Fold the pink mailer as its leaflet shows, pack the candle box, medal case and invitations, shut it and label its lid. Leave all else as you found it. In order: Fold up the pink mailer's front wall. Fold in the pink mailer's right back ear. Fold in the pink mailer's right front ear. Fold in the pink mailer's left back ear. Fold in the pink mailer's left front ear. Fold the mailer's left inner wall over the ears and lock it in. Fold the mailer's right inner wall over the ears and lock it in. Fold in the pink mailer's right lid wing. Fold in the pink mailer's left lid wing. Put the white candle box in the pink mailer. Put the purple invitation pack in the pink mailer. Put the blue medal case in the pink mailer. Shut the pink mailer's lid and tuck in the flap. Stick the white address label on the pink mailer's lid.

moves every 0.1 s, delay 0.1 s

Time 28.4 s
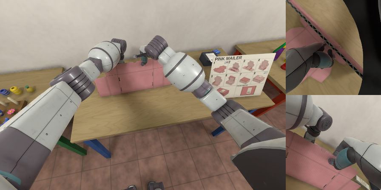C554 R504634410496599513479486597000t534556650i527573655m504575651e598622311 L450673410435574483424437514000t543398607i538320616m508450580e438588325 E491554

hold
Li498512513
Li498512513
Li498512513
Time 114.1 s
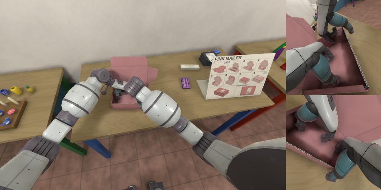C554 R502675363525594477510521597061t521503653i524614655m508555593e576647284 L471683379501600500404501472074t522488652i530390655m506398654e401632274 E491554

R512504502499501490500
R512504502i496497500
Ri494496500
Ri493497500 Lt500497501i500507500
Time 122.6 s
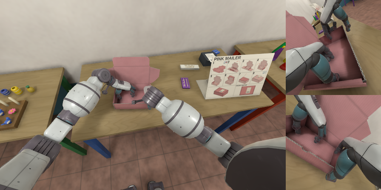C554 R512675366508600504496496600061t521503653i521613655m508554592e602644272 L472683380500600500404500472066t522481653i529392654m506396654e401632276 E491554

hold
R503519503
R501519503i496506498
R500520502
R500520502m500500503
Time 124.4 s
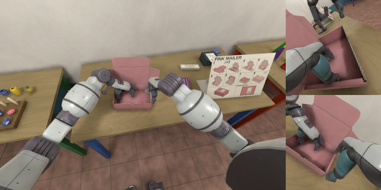C554 R516655366484599497482500598060t521503653i521613655m508554593e612638272 L471683379500600500404500472066t523481653i530392654m506396654e400632274 E491554

R516496513498499512500
hold
hold
hold
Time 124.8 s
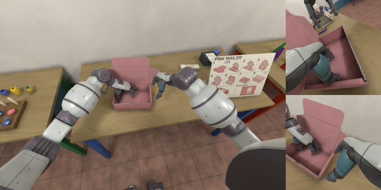C554 R522652371470595494480500598060t521503653i521613655m508554593e621634269 L471683379500600500404500472066t523481653i530392654m506396654e401632274 E491554

hold
hold
R499506500
R499506500
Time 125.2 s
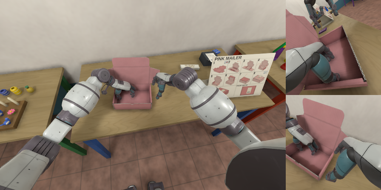C554 R522653371470595495481499598060t521503653i521613655m508554593e621634269 L471683379500600500404500472066t523481653i530392654m506396654e401632274 E491554

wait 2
Ri501500500
Rt500499500i502503500m500500505
Rt500493500i504508500m499504524
Rt500488499i506510500m498531550
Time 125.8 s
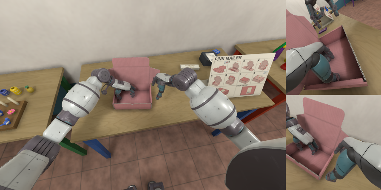C554 R522653370470595494481500598062t521502653i522615655m508554597e621634269 L471683379500600500404500472066t523481653i530392654m506396654e401632274 E491554

Rt500486499i507511499m498559552
Ri505508499m499568533
Ri502506499m499546510
Rm500522501
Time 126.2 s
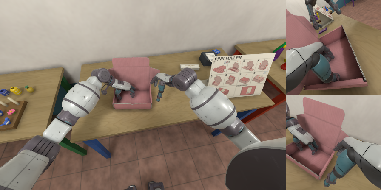C554 R522654370470595494481500598116t521487652i530629654m506617655e621634268 L471683379500600500404500472066t523481653i530392654m506396654e401632274 E491554

hold
Rm500503500
R500503502t500505501i500498500m500500499
R504503507499501504500t500509502i500495501m500496500
R509503513499503508500t500511501i500493500m500492500
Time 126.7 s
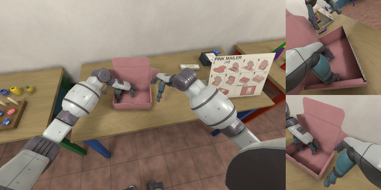C554 R522654370470595494481500598119t521488652i530627654m506630655e621634268 L472683379500600500404500472066t523481653i530392654m506396654e401632274 E491554

R513503517499505510500t500511500i500494499m500490500
R514504518499505510500t500510500i501495499m500489500
R513503518500505510500t500510500i500494499m500490500
R513504518500505510500t500510500i500492500m500490500
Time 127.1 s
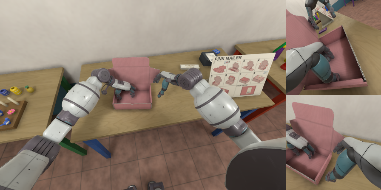C554 R526654376458590495486499599095t521502653i530617655m506618654e622634265 L471683379500600500404500472066t523481653i530392654m506396654e401632274 E491554

R513504518500505510500t500511500i500490500m500490500
R513504518500505511500t500510500i500490500m500489500
R513504518499505511500t500508500i500490500m500489500
R513504518499506510500t500502500i500496500m500495500
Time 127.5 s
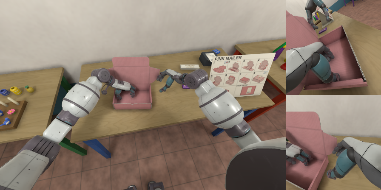C554 R531654383444583498493497600070t521515654i530605655m506605655e623635262 L472683379500600500404500472066t523481653i530392654m506396654e401632274 E491554

R512504518500506510500t500501500i500495500m500495500 L495517498
R512504517500505510500t500497500i500500499m500499500
R512504517499505510500t500505499i500496499m500497499
R512503518499505510500t500499500i500499500m500499500
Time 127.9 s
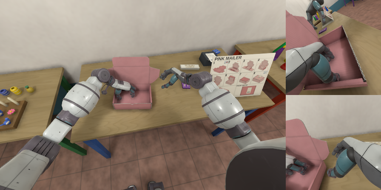C554 R536655390432573502501498600061t521517654i530598655m506598655e622636261 L471683379500600500404500472066t523481653i530392654m506396654e401632274 E491554

R511504518500505510500t500501500
R511504518500505510500t501509499i500494500m500496500
R507505519500504508500t500501500i500499500m500499500
R502504521500503506500
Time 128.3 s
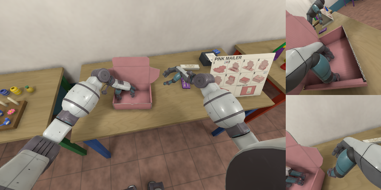C554 R541655397422562507508499600056t521520653i530596655m506596654e620638261 L471683379500600500404500472066t523481653i530392654m506396654e401632274 E491554

R498503522500502503500t500496500i500502500
R495503521
R493502521
R492503520
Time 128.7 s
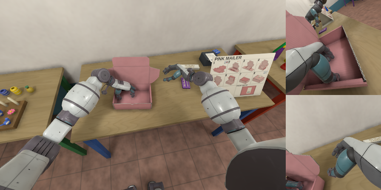C554 R541655406419558509511500599056t521520653i530596654m506596654e616638266 L471683379500600500404500472066t523481653i530392654m506396654e401632274 E491554

R492503520
R492503520
R494502514
R498502507
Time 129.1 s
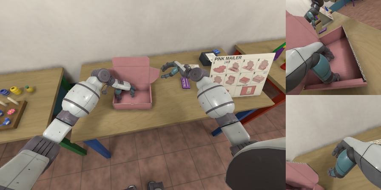C554 R538656414419558509511500599056t522520653i530596654m506596654e611638274 L471683379500600500404500472066t523481653i530392654m506396654e401632274 E491554

R500502502
hold
hold
R499502502
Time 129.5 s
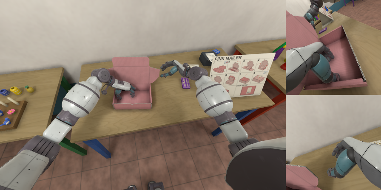C554 R537656415419558509511500599056t522520653i530596654m506596654e611638275 L471683379500600500404500472066t523481653i530392654m506396654e401632274 E491554

hold
R499500503
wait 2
R499502502
hold
R497501502
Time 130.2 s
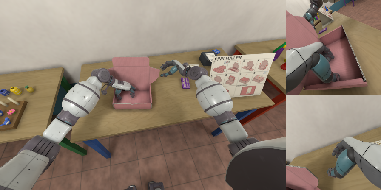C554 R537655415419558509511500599056t522520653i530596654m506596654e610638275 L471683379500600500404500472066t523481653i530392654m506396654e401632274 E491554

R484502499
R471502496
R471502489
R480500482
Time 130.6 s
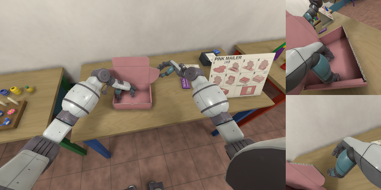C554 R529655414419558509511500599056t522520653i530596654m506596654e608640275 L471683379500600500404500472066t523481653i530392654m506396654e401632274 E491554

R488500476
R491499473499500501500
R486497474
R479495477t500499501
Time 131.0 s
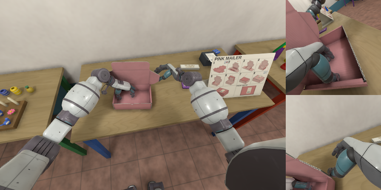C554 R525654403419558509512500599054t521521653i530596654m506596654e607643267 L471683379500600500404500472066t523481653i530393654m506396654e400632274 E491554

R472496483t500498501
R467498490t502495501
R463500498t505493501
R463501506t506493501
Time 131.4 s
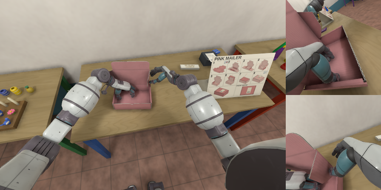C554 R514652396419558509511500599054t518522653i530596654m506596654e602646263 L471683379500600500404500472066t523481653i530393654m506396654e400632274 E491554

R470504515t505496501
R479505523
R487506526t503501500
R493505525
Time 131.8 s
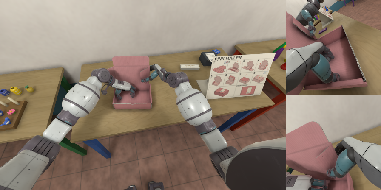C554 R503653402419557509511500599061t523515654i530596654m506596654e593648268 L472683379500600500404500472066t523481653i530392654m506396654e401632274 E491554

R500503508t501504499
R506500487t500505499
R513498476t499506499
R520497477
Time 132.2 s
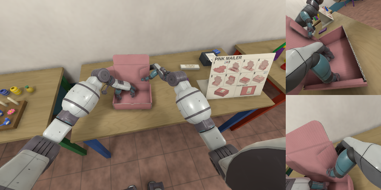C554 R504653402419558509511500599058t524518653i530596654m506596654e592648270 L472683379500600500404500472066t523481653i530392654m506396654e401632274 E491554

R529497483t499504500
R537498489t499503500
R542496495t499501500
R541496500t499499500
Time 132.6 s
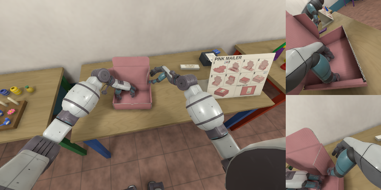C554 R518651395419558510512500599054t522522653i530596654m506596654e602647262 L472683379500600500404500472066t523481653i530392654m506396654e401632274 E491554

R527496503t499498500
hold
hold
R498502502
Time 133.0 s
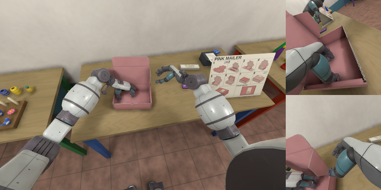C554 R527649395419557509511500599055t521520653i530596654m506596654e611643260 L471683379500600500404500472066t523481653i530393654m506396654e400632274 E491554

hold
R500502500500499499500t500498500i500502500m500502500 L495514498t499502500i500504500m500504500
R500500487501495493500t500495500i500505500m500505500 L496497498t499492499i500510500m500507500
R501499473501489485500t500492500i500508500m500508500 L498475498t501480497i500518499m500511499
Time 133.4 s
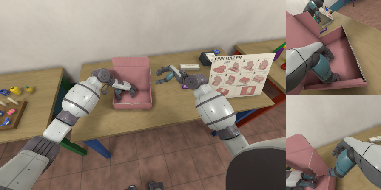C554 R527650394419559508510500599057t521519653i530597654m506597654e612642259 L471683378500600500404500472065t522481653i530393654m506397654e401632273 E491554

R501496463501486481500t500489500i500510500m500510500 L500454498500497500500t502468493i499524497m500513498e492494502
R502496460501485481500t500490500i500510500m500510500 L501447496500493499500t502475494i499519497m500511498e492493500
R503501458501485480500i500506500 L498464489498487499500t498518503i500494501m500497501e491500489
R502501460501485481500m500503500 L493476487497480498500i501487503
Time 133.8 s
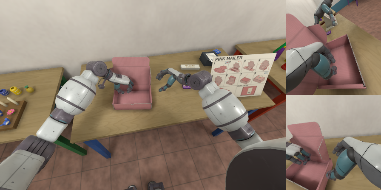C554 R529648378437578497491497600081t521508653i530609655m506609654e625635258 L471665376501600500406501465016t524451647i529418652m506412652e397630273 E491554

R500502473500490487500 L493491490497484498500m499493502
R499503489499495495500 Lt500509501
Li500499500
hold
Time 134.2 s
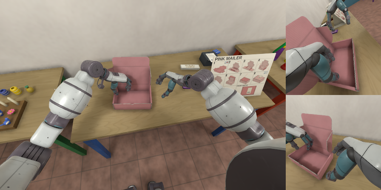C554 R530648369450586491479497598084t521506653i530610655m506610654e633628259 L469660374503600498414501450055t521480653i530404655m505404654e395631268 E491554

hold
hold
R499499498500500499500 L499499499500499500500
R499500493501497496500 L498496496499495500500
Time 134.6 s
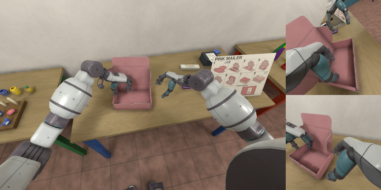C554 R530649369450586491478498598084t521506653i530610655m506610654e633628260 L469660374503600497414501450056t521480653i530404655m505404654e395631268 E491554

R498501486501494493500 L496494493499491499500
R497501481501493492500 L496494491499488499500
R494500481501492491500 L495492490498487499500
R482501486503488489500 L492489489497483498500
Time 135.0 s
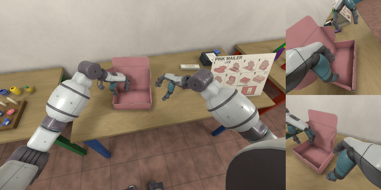C554 R529648363460591489470498596084t521506653i530610655m506610654e635626260 L468657371504600497421501438056t521480653i530404655m505404654e393632264 E491554

R468503492506483487500 L486488490496479496500
R459504495507481487500 L475492493495478493500
R457503495507481487500 L463496498493480489500
R457504497507481487500 L457499501493481486500
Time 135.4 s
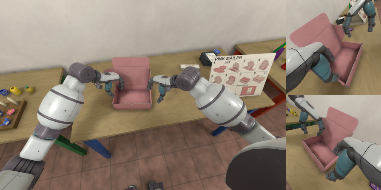C554 R517649359479597490448498585084t521506653i530610655m506610654e631626271 L460652367513599493443502418056t521480653i530404655m505404654e391635256 E491554

R458507502507482488500 L455500502493482485500
R463514514506486491500 L455501503493482485500e495505478
R470521525504491494500 L457501505493482485500e499505482
R478531526503495496500 L464504513494483483500
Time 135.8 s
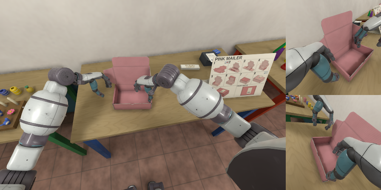C554 R501653362497600497430500571084t521506653i530610655m506610654e618628286 L442651368537592489467502405056t521480653i530404655m505404654e388636246 E491554

R485537521503497498500 L471504524496484482500
R493547512502498499500 L478507531498484482500
R498550506 L482507535499484482500
R501544502 L484507537500484482500
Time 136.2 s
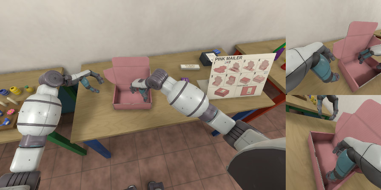C554 R495670370501600500426501567084t521506653i530610655m506610654e609632290 L431652378562578496491502400056t521480653i530404655m505404654e391639245 E491554

R501535500 L486507539500484482500
R501527499 L491507542500486485500
R500521499 L497507545500489488500
R501516499 L506505548500494494500
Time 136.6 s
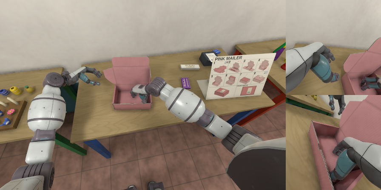C554 R495682371500600501426499568084t521505653i530610655m506609654e607635286 L426654396579560510512501401056t521480653i530404655m505404654e401642253 E491554

L513507546
Rt501502501m500502501 L511503532500499501500
Ri500501500
Ri500502500m500503501
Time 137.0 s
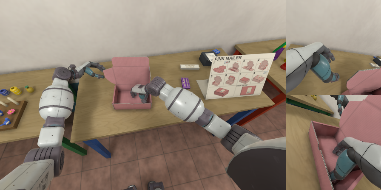C554 R494682372500600500426499568084t521504653i530609654m506608654e606635287 L429656411581557512516499401056t521480653i530404655m505404654e406638267 E491554

hold
Rt501503501m500504501
Ri501502501
L501499504
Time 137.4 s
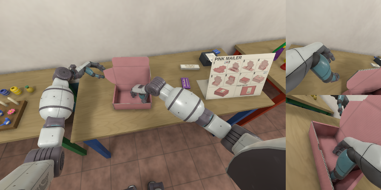C554 R495682372500600500426500568084t521505653i529610654m506609654e606635287 L430656411581557513516500401056t521480653i530404655m505404654e407638267 E491554

L500497504
R502516499t502502500m500504501 L500496505
Rt501501500i501503500m500502501 L499498504
Rt501504500i500499500m500499500
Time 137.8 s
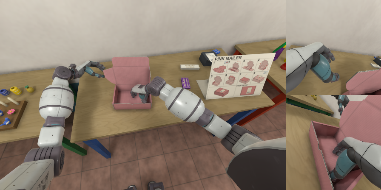C554 R495682372500600500426500568084t521506653i530610655m506610654e606635287 L430655412581558513516500401056t521480653i530404655m505404654e407638268 E491554

Rt501508500i500497500m500498500
Rt501507500
Rt501506500i500498500m500499500 L508501501
Rt501505501 L524503499500499500500
Rt501504501i500499500m500500501 L530504493
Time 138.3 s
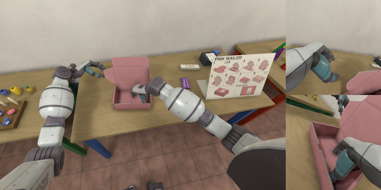C554 R495682372499600501426499568084t521505653i529609655m506609654e606635287 L431655411581558513516500401056t521480653i530404655m505404654e407638268 E491554

L522502485
Rt501503500 L512499478
Ri501500500m500501500 L509498474e504512474
Ri500501500 L512496474e505512474
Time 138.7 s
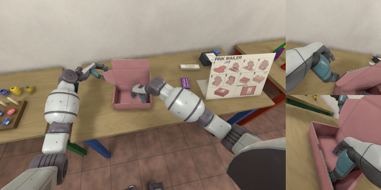C554 R494682372500600500426499568084t521504653i529609655m506609654e606635287 L440655405580558514517500401055t521479653i530404655m505404654e410643260 E491554

L519495477500500499500
Rt500503501 L526496483t501502500
L532497490t502505500
L535498499t504507501
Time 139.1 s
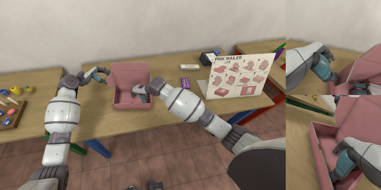C554 R495682372500600500426499568085t521504653i529609654m506609654e606635287 L447653395580558515518501402051t518476652i530404655m505404654e413648251 E491554

Rt501502500 L535501506t505507501
L530502514
L522504521
L513504526t503500500e506494521
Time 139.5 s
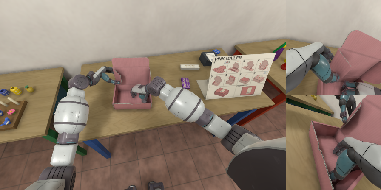C554 R495682372500600500426500568085t521505653i529609654m506609654e606635287 L461652396581557514517500401059t521483653i530404655m505404654e419649252 E491554

L508505527t502498500e494490522
L501503516e487492511
L495501494t501496500e487499492
L489499479t500495500
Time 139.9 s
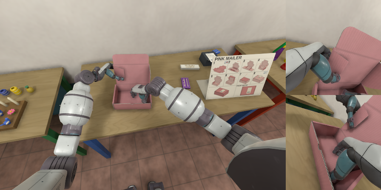C554 R495682372500600500426499568085t521504653i529609654m506609654e606635287 L464653405581557514517500401060t523484653i530404655m505404654e418646260 E491554

L482498474t499495500
L475498478t498496500
L466497484
L460496491
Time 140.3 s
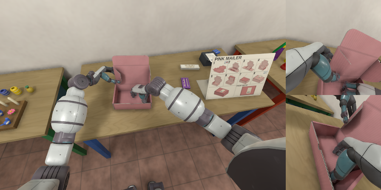C554 R495682372500600500426499568085t521504653i529610654m506610654e606635287 L457652395581557515518500402056t523480653i530404655m505404654e412647251 E491554

L457496496t499500500
L465497500t499501500
L482499502
hold
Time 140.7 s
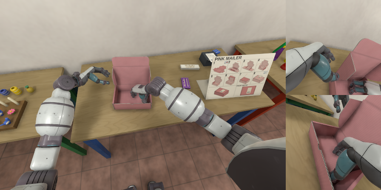C554 R495682372500600500426499568085t521504653i529609654m506609654e606635287 L441650392581557515518501402055t521479653i530404655m505404654e403645247 E491554

hold
hold
hold
hold
L500503500
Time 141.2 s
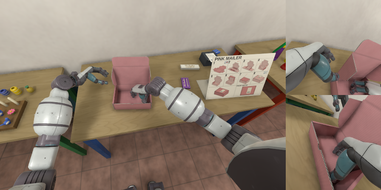C554 R495682372500600500426499568085t521504653i529609654m506609654e606635287 L440650392581557515517500402055t521480653i530404655m505404654e402644247 E491554

L500504500
hold
hold
R502493498t500503501m500498501 L499500476499502510500t500501500i500499500m500499500
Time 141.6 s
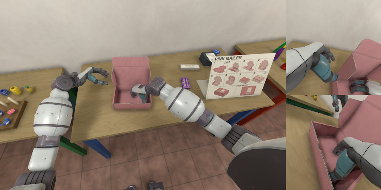C554 R495682372500600500426499568085t521504653i529609654m506609654e606635287 L440650391581557515517500402055t521480653i530404655m505404654e402645247 E491554

R502471497t501509501i500497500m500496500 L499498451498505521500t500505500i500495500m500495500
R500450498t501516500i500490500m500493500 L499494438498506526500e468491459
R502445495t501524498i500484499m500491499 L501493436497506525500e472489462
R513453488499503500500t500497500i501500500m500501500 L507499437496506525500
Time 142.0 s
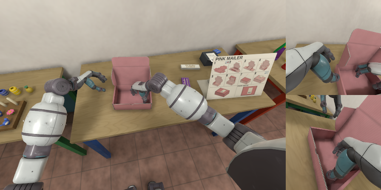C554 R495670370500600501426499568072t522513653i529606655m506605654e608633288 L439649374565575510512502401062t521483653i530400655m505400654e394642234 E491554

R526458482499507500500 L514500443497506525500
R535465477499510500500m500504501 L528501453498506523500
R526482483 L524501473498504514500
R511496492 L511501491
